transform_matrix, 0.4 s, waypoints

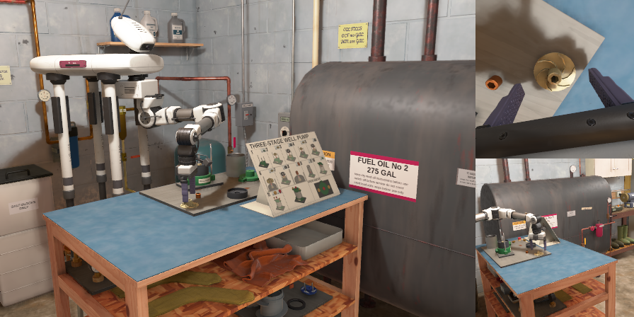R 582 -462 56, 0 0 -100, 8 -100 0, 96. Base. Camera 1122 -1962 542, -22 95 -21, 97 22 -1
matrix: 0.997 0.078 0.002 0.582 0.078 -0.997 0.002 -0.462 0.002 -0.002 -1.000 0.056; gripper: 0.096
base: 0.000 0.000 0.000

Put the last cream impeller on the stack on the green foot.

matrix: 0.996 0.086 0.001 0.582 0.086 -0.996 0.004 -0.462 0.001 -0.004 -1.000 0.035; gripper: 0.038
